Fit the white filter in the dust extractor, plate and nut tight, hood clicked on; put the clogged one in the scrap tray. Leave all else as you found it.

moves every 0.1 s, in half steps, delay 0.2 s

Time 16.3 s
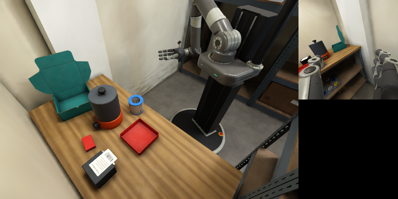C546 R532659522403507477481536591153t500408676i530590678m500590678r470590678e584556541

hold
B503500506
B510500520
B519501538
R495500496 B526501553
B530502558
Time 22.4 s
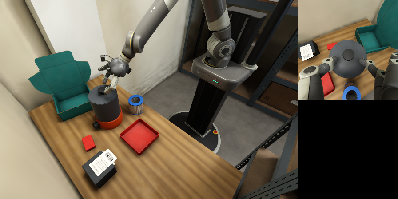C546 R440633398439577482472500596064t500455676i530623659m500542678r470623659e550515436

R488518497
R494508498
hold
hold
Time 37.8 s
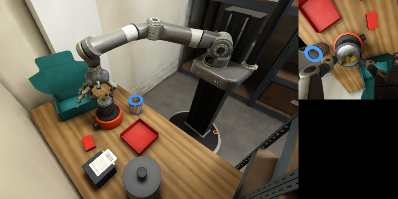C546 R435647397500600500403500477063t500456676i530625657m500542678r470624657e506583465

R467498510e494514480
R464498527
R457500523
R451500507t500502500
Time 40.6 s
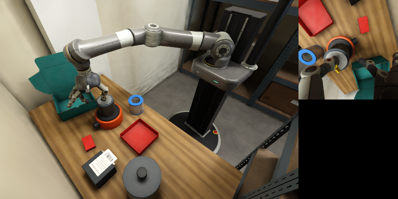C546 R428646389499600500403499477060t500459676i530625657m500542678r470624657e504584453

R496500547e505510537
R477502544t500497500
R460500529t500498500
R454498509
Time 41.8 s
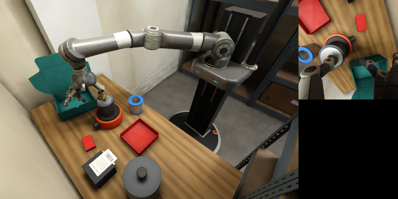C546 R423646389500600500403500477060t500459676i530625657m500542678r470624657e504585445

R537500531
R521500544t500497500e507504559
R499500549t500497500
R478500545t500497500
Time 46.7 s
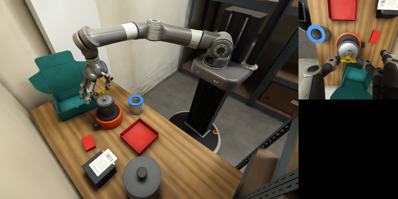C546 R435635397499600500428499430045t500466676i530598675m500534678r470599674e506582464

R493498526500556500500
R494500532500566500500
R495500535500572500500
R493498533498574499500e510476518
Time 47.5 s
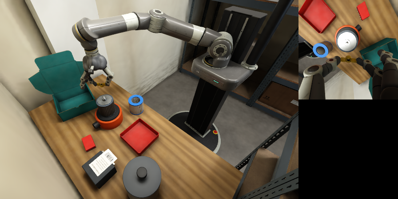C546 R432633409500600500401500513045t500466676i530595676m500534678r470594677e510571471

R489538547500570500500
R489562555500568500500e505514529
R488582556499556502500
R487596554499538502500
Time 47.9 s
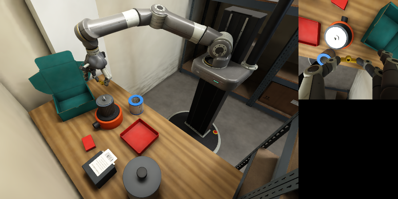C546 R430639419500600500422500563045t500466676i530595676m500534678r470594677e512570475

R489602550500520500500
R491606544500508500500
R491608544e498568525
R492608542
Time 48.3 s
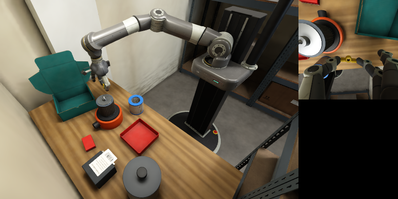C546 R427664432500600500441500581045t500466676i530595676m500534678r470594677e512580481

R492602538
R492592535
R494574527
R498554515
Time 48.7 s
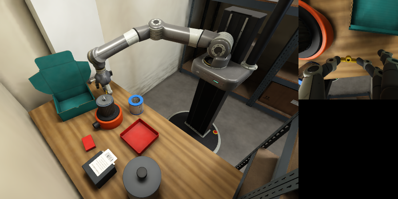C546 R426684439501600500441500581045t500466676i530595676m500534678r470594677e511595484

R500540504
R500530500
R500520500
hold
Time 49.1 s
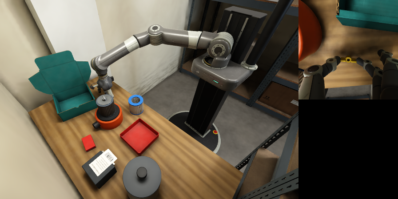C546 R425696442500600500441500581045t500466676i530595676m500534678r470594677e511600483

hold
hold
Rt500505499m500492499
Rt500500501m500499500
Rt500498500m500501500
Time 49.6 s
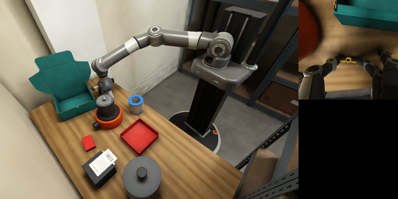C546 R425697442500600500441500581047t500465676i530595676m500535678r470594677e511601483

Rt500497500m500503500
Rt500496500m500504500
Rt500491500i500509496m500508500r500509496
Rt500493500i500517491m500506500r500517491
Ri500517490r500523486
Ri500516489r500519487
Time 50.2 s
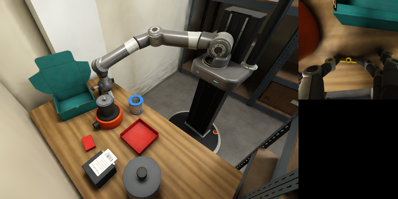C546 R425697442500600500441500581058t500459676i530599674m500540678r470599675e511601483

Ri500514489r500512491
Ri500511492r500507494
Ri500507494r500504496
Rr500503497
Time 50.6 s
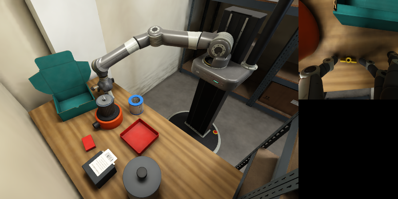C546 R425697442500600500441500581063t500456676i530619661m500542678r470621661e511601483

hold
Ri500505496
R500490500i500505496
R500474500
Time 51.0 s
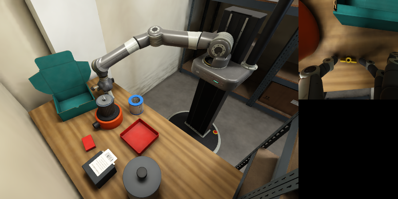C546 R425697442500600500441500581063t500456676i530620661m500542678r470624657e511601483

R502452494
R504432486500502500500e503468507
R507414474e502454501
R509404463500502500500e500442493
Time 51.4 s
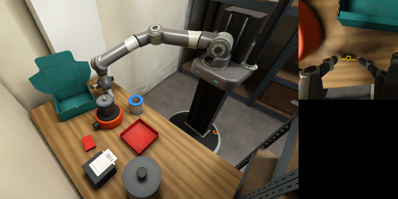C546 R425687441499600500442500581063t500456676i530624657m500542678r470624657e511595485

R509398456498504499500
R510398454499504497500
R509396456
R510396454501502498500
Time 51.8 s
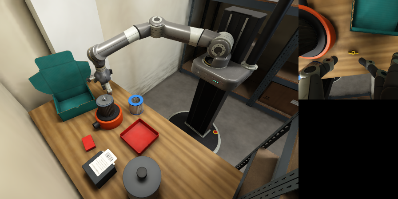C546 R427668433499600500444500583063t500456676i530625657m500542678r470624657e512582482

R511402450500504500500e502448471
R511410445500504500500e500456467
R514434433499504497500
R518462416
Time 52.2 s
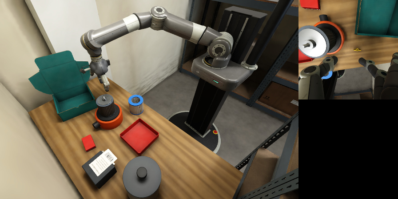C546 R429646423499600500446499584063t500456676i530625657m500542678r470624657e512569476

R518488412500502500500
R517502421500502500500
R515508439500502500500
R508508458500502500500
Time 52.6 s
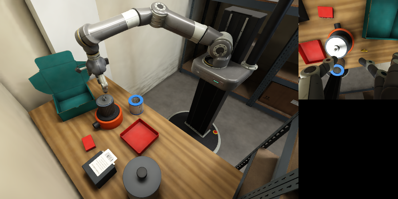C546 R433639405499600500447500585063t500456676i530625657m500542678r470624657e511566466

R503504476
R502502489
hold
hold
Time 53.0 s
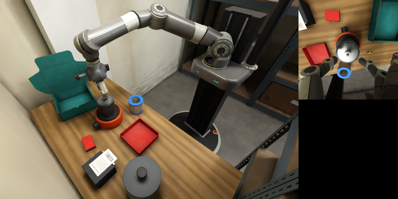C546 R435640397500600500448500586063t500456676i530625657m500542678r470624657e510566461

hold
hold
R502512501t500509500m500492500
R501524503t500512500m500488500
R499536502t500512500m500488500
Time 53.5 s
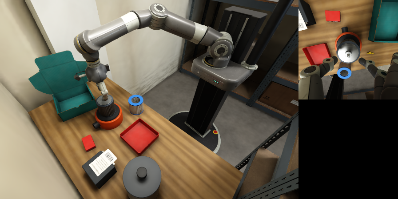C546 R435641397500600500448500586063t500456676i530625657m500542678r470624657e510566462

R499542502498500499500t500503499m500497499e493528507
R500536500t500506498i500498502m500492498r500496503e493528507
R502524501t500502500i500500499m500498500r500501500
Rt500506499i500498501m500493499r500498502
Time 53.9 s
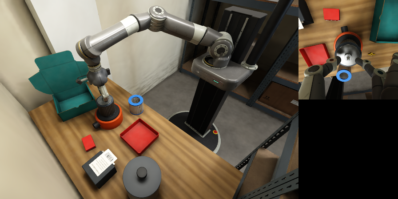C546 R435649397500600500448501586042t500466676i530625657m500531678r470624657e508571463

R501502498t500508499i500495504m500490498r500494505
Rt500510498i500493505m500487497
R500502500t500498501i500503497m500504502r500503497
Rt500494502m500508503
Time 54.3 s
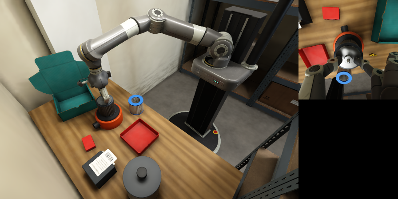C546 R435651397500600499448501586025t500474675i530615665m500522676r470618662e508572463

Rt500498501i500512490m500502501
Rt500506499i500508493m500490498r500498502
Rt500513496i500502498m500481494r500494505
Rt500514496i500496503m500480493r500492506
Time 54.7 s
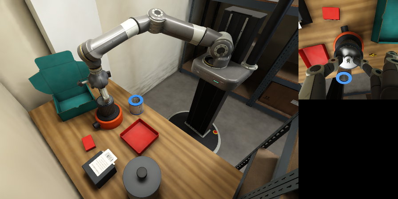C546 R435650397500600499448501586030t500472675i530617663m500525677r470624657e508572463

Rt500513496i500495504m500481493r500492506
Ri500496503r500492506
Rr500492505
R500502500i500498501r500492505
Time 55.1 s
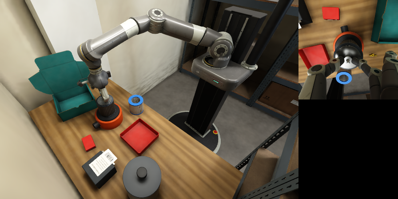C546 R435651397500600499448501586020t500477674i530611668m500520677r470615664e508572463

R500498500i500498501r500492505
R500484500r500492505
R500466500i500496502r500492504
R500452500i500495503r500491504
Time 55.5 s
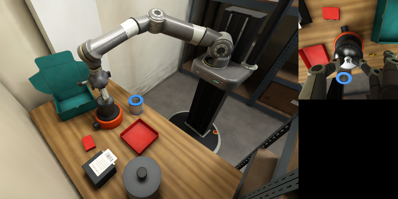C546 R435650397500600499448501586020t500477675i530608670m500520677r470605671e508571463

R502446501
R502448511i500495503r500496502
R504454527
R512474555500502500500
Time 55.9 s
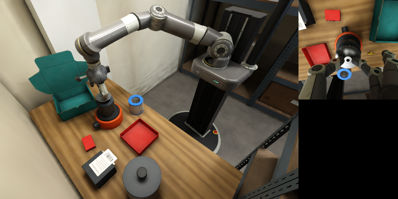C546 R435640397500600499448501586020t500477675i530603673m500519677r470596675e510565463

R518498583500504500500
R522530599501504498500e526506585
R522554599501504498500
R518578583501504498500
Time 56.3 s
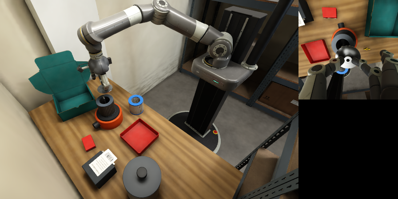C546 R438637412499600500450500587020t500477675i530601674m500519677r470595676e515562477

R516596567500504500500
R513606554500504500500
R511610550500504500500e505558541
R510612547500504500500e504566538
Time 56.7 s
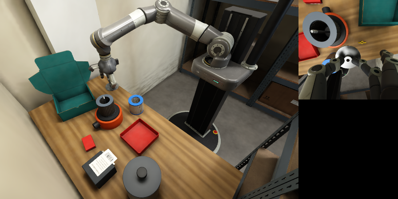C546 R442655429500600500453500588020t500477675i530600674m500519677r470595676e519570490

R511610545500504500500e506564535
R511600542e506556528
R510590537500502500500e508552524
R506572525
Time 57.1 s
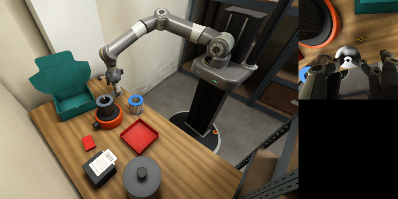C546 R444680439501600500455501589020t500477675i530600674m500519677r470595676e520584498

R502552511
R502536504
R503526499
R500512500
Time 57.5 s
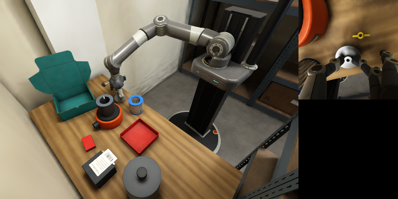C546 R446694444501600500456501590020t500477675i530600674m500519677r470595676e520592499

hold
R500500500
hold
Rt500509498m500486495
